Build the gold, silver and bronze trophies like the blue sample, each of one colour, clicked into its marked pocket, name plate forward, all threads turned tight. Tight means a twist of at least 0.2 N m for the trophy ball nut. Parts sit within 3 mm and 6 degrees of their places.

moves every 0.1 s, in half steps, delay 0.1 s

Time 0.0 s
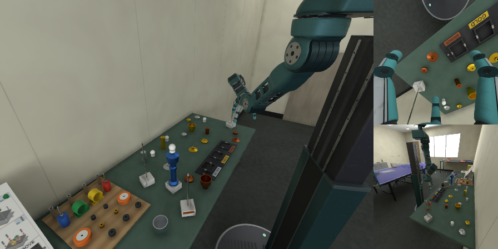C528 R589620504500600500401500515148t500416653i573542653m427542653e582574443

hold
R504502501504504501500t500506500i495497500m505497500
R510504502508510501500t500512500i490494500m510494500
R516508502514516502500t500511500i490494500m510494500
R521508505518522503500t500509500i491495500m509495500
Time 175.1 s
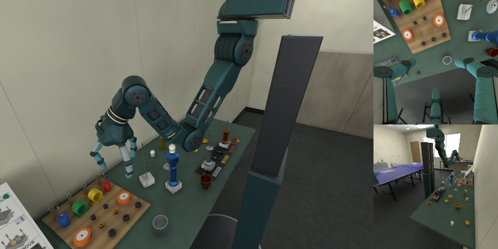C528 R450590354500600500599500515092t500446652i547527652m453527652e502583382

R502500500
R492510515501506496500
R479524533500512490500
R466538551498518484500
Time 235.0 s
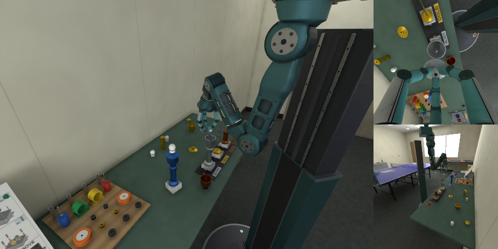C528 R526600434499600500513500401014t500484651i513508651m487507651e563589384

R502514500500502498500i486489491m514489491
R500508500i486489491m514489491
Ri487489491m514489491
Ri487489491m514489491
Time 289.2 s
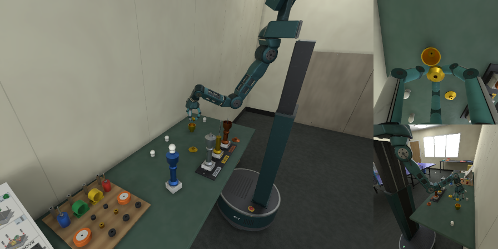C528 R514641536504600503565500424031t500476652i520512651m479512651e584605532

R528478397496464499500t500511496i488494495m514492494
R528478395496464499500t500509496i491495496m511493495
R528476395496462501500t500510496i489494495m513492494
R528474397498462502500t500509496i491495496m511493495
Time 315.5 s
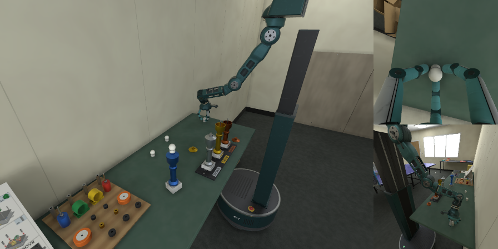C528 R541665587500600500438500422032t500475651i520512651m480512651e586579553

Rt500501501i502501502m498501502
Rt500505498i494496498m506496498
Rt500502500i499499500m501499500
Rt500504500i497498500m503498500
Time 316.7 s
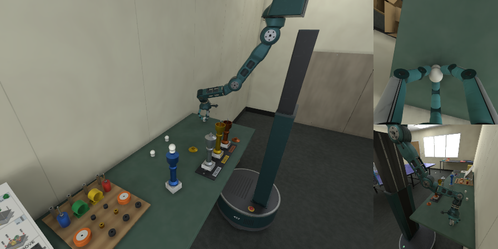C528 R541663587500600500439500421023t500480651i517510651m483510651e587580553

R495476467499478496500
R492474450499470496500
R490472436499464496500
R487468427498462498500
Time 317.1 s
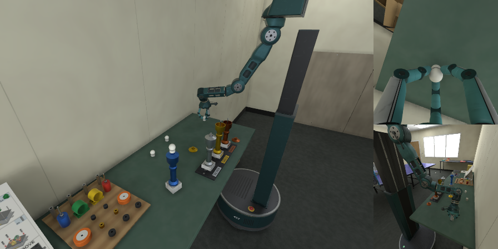C528 R539658579503600499453501412023t500480651i517510651m483510651e591582549

R487468425496462497500
R490468424496462497500
R490468424496460497500
R492468424496460497500
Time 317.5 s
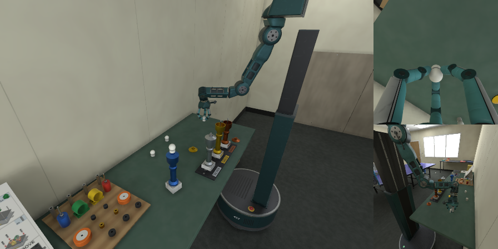C528 R537651563505600499479500402023t500480651i517510651m483510651e595584542

R490468424496462497500
R490468424498462498500
R492466424498462498500
R492466424496462499500
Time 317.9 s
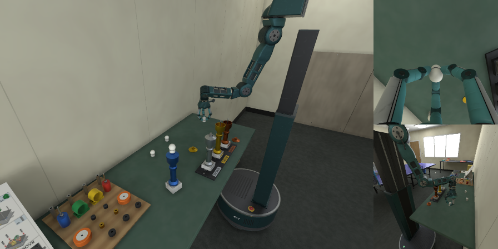C528 R535643545507600500511499401023t500480651i517510651m483510651e598585536

R492466424496462499500
R492466424496462499500
R492466424496462499500
R494466424498462500500
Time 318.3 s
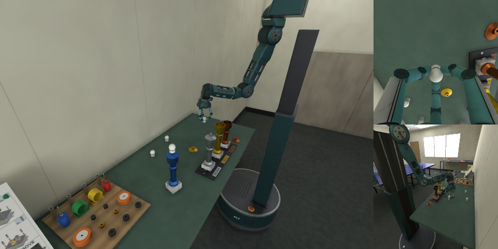C528 R533637531507600500535497406023t500480651i517510651m483510651e598585533

R494464422498462500500
R494464422496462499500
R496464424496462499500
R495464426498460500500
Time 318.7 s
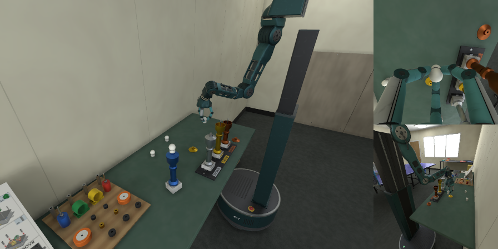C528 R532630514508600500559496420023t500480651i517510651m483510651e597584528

R496464424498460500500
R496464422496462499500
R496464424496462501500
R496464424498462502500
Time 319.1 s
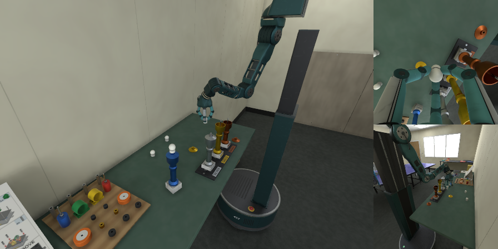C528 R531622498508600501580495440023t500480651i517510651m483510651e595582522

R497464425498462502500
R497464425498462502500
R497464425496462501500
R499464425496462501500
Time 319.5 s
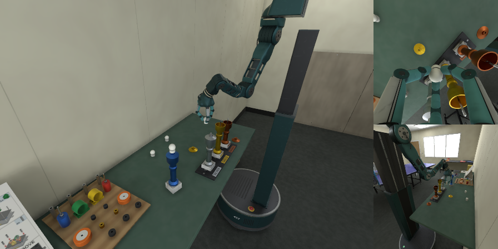C528 R530613480506600502595495468023t500480651i517510651m483510651e592578513

R501464425498462502500
R505464426498462502500
R507464426498462502500
R509466427498462502500
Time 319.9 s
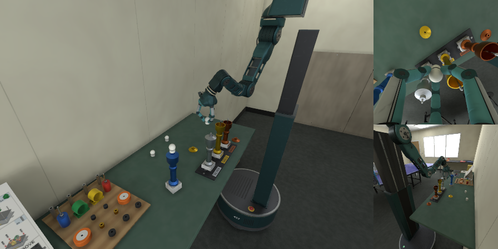C528 R531607467504600502600496492023t500480651i517510651m483510651e590575507

R509466427495462503500
R509468429495462503500
R511470429498462502500
R511474431498462502500
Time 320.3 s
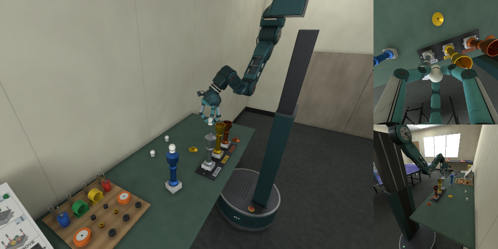C528 R533600451502600501598498519023t500480651i517510651m483510651e589571500

R510480435497462504500
R508494451497468504500
R506506464498474502500
R503514482498484500500
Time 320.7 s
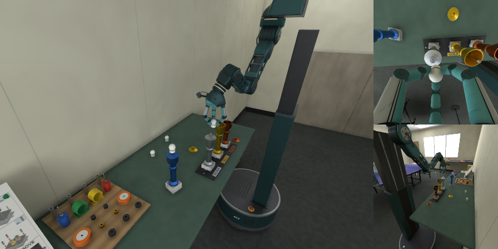C528 R535597439500600501590500543023t500480651i517510651m483510651e588567494

R501518492
R500516500500498500500
R500508500
hold
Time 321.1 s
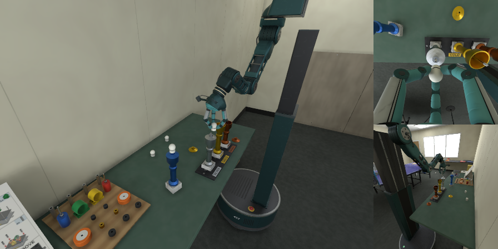C528 R535600437500600500587500549023t500480651i517510651m483510651e588567494

hold
hold
R489510506
R480520511
R484524510
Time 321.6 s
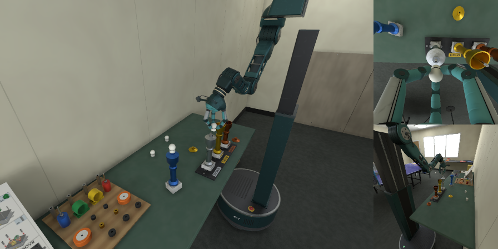C528 R534601437500600500587500548023t500480651i517510651m483510651e588567494

R493520503
R500520500
R502518500
R502512500
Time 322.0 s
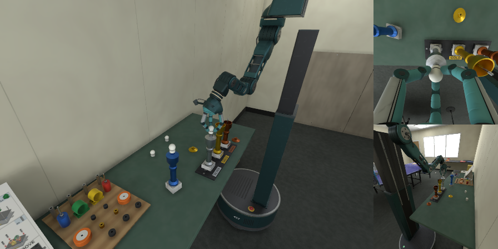C528 R532606438500600500588500548023t500480651i517510651m483510651e588567495

hold
hold
R500502500500510500500
R500502500500526500500
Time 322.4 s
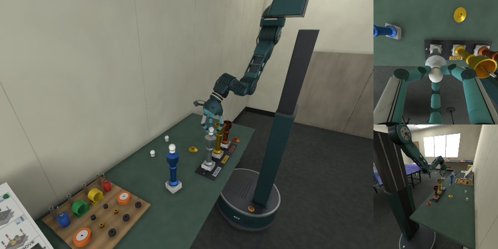C528 R532607439500600500588500548023t500481651i517510651m483510651e588568496

R500502500500558500500
R500502500500588500500
R500502500500604500500
R500502498500606500500
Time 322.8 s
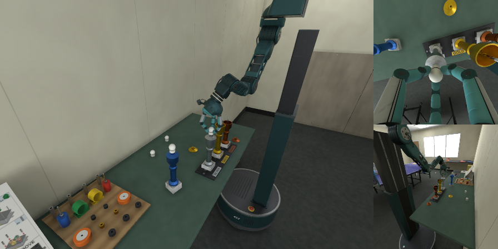C528 R532607439500600500599500513023t500481651i517510651m483510651e588565492

R500502498502604500500
R500502498502600500500
R498502498500586500500
R498502498500572500500
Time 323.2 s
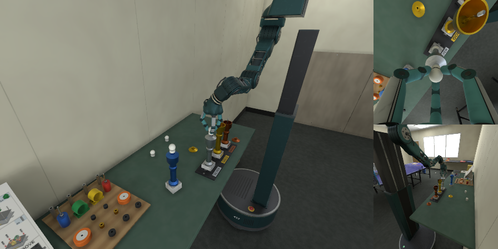C528 R532607439500600500581500442023t500481651i517510651m483510651e584553482

R498502498500562500500
R498502498500546500500
R498502500500524498500
hold
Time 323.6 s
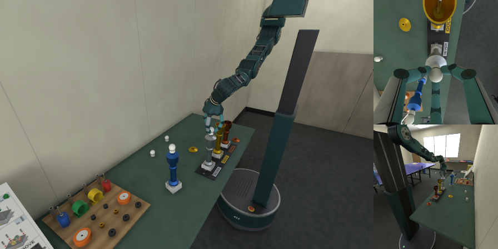C528 R532607439499600500548501412023t500481651i517510651m483510651e579539476

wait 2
Rt500508496i489494495m511494495
Rt500500499i499500500m501500500
Rt500499500i501500500m499500500
Rt500499500i501501500m499501500
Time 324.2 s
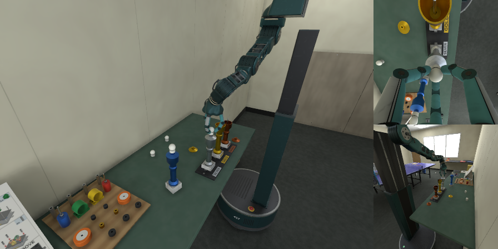C528 R532607439500600500545500411025t500479651i518511651m482510651e578536475

Rt500499500m499501500
hold
R500488498
R502468498
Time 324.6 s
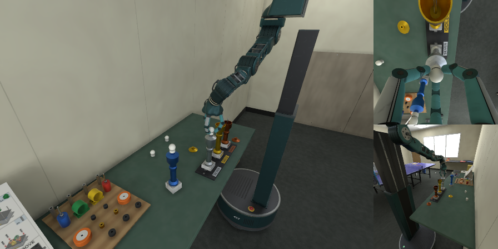C528 R532607439500600500545500411028t500478651i520512652m481511651e578536475

R502464500
Rt500499500i500500499
Rt500498501i501501501m498501501
R500500500t500497501i502501501
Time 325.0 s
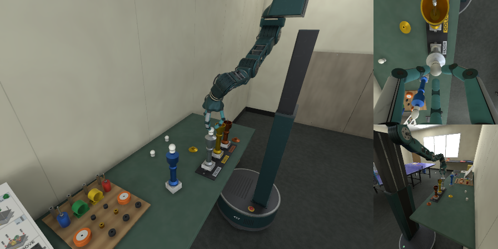C528 R532602439500600500545500411028t500477651i519511651m481511651e579539476

Ri502501501m498501501
R500500500500480500500m498501500
R500500500500444500500i501501500
R502502502500416500500
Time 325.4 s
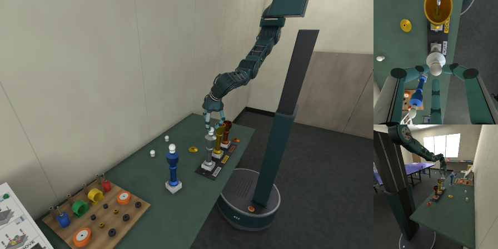C528 R532602438500600500554500416033t500475652i521512652m478512652e579541477

R502500502500400500500
R502500502500390500500
R500500502500386500500
R500500502500384502500
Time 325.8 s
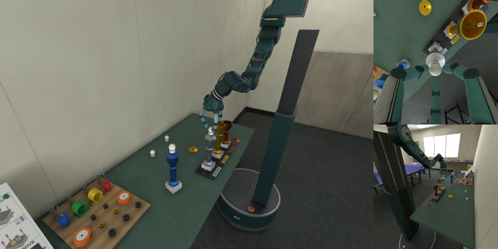C528 R532602438501600500597500474034t500475652i522513652m478513652e586557485

R500500502498384502500
R500500502498392500500
R498498502500432500500
R498498502500474500500
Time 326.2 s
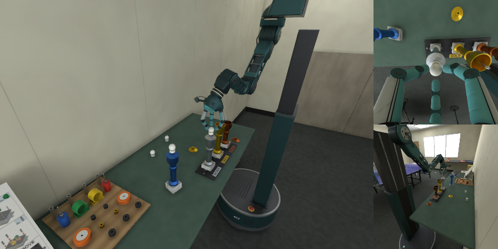C528 R532602439500600500587500550034t500475652i522513652m478513652e588567494

hold
R500500500500500500500
hold
Rt500505500i495497500m505497500
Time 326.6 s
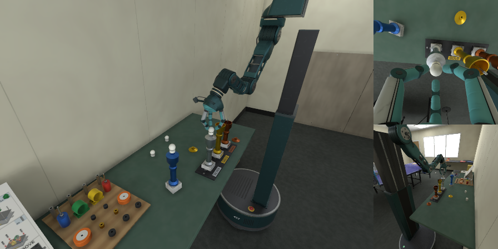C528 R532602439500600500584500554034t500475652i522513652m478513652e587567495

hold
hold
hold
hold
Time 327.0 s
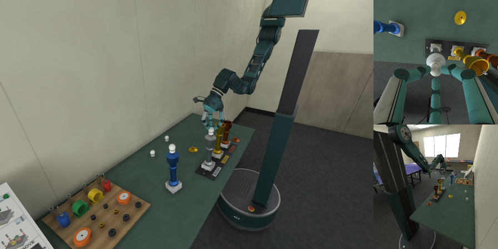C528 R532602439500600500584500554024t500480652i517510652m482510652e587567495

hold
R500500500
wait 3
R500516500
R500528500500508500500
R502524502500546500500
R502510500500588500500i499500501
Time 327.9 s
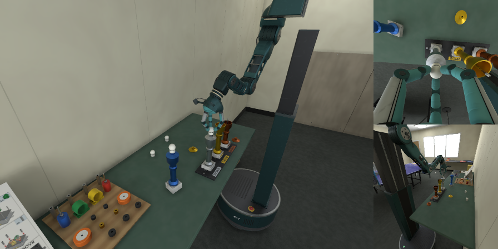C528 R532605439500600500585500552024t500480652i518510652m482510652e588568496

R500506498500612500500t500502501i498499501m503498501
R500504498502616500500t500503501i497498501m504497501
R500502498502618500500t500505500i495497499m506497500
R500502500502614500500t500506499i494496497m507496498
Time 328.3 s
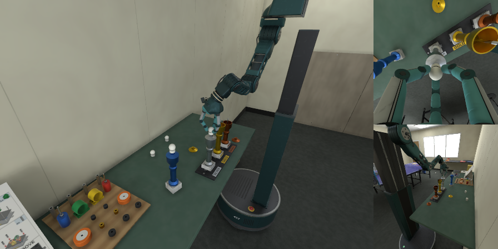C528 R532606439500600500599500484026t500479653i519511654m482511654e587562488

R500504500500600500500t500507497i492495495m507496496
R500504500500584500500
R500502500502574498500
R500490500502550498500t500501498i497498498m501499498
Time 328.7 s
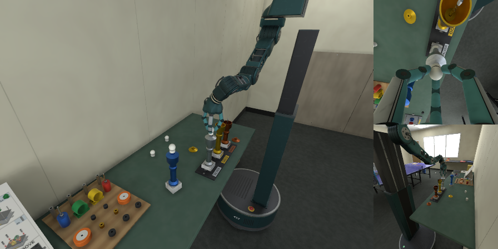C528 R532606439500600499564500423025t500480653i519511653m482510654e582547479

R500476500t500502497i495497497m502499497
R500478500500474500500i494497497
R502486500500434500500t500503498i494497498
R503498505500408500500t500500501m499500501
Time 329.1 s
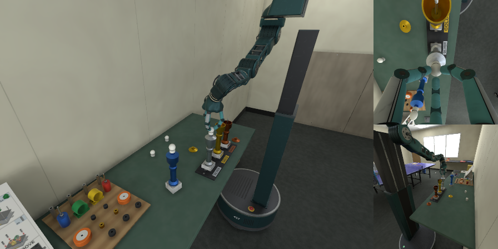C528 R532603438500600500552500414021t500481651i516509651m484509651e579541477

R502500502500396500500t500499502i500500501m499501502
R500502502500388500500i503502502
R500502502500384500500t500499501i504502502
R500500502500384500500i503502501
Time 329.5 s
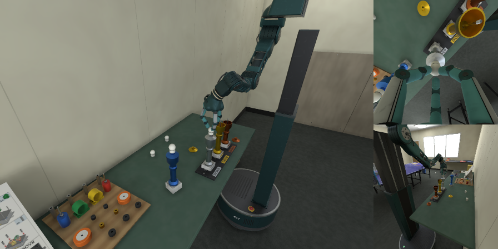C528 R532602438500600500595500470020t500481652i514508651m483510652e586558486

R500500502500386500500i504502501
R498504502498402502500i502501500
R498518502498444502500
R500524502500498500500i499500500
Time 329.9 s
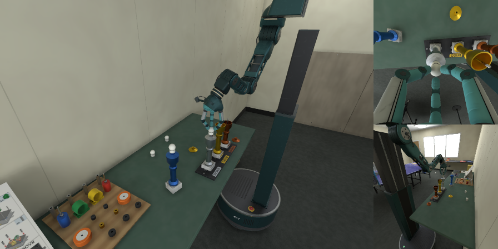C528 R532603438500600500588500547023t500480652i518510653m483510652e587567495

R502518502500558498500
R502510500500598498500i498499500
R500506500502616500500i496498499m502499499
R500504500502618500500t500503499i495497498m503498499
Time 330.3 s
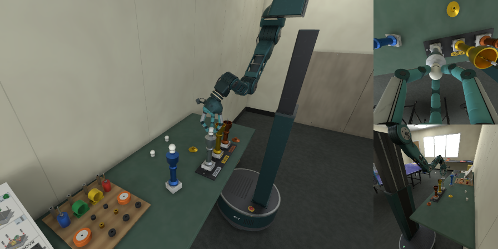C528 R532605439500600499598500520026t500479653i519511653m482511653e588566493

R500504500502618500500t500504499i494497498m504497499
R500504500502612500500t500505499i493496498m505497499
R500504500502596500500t500505498i492496497m506497499
R500504498502582500500
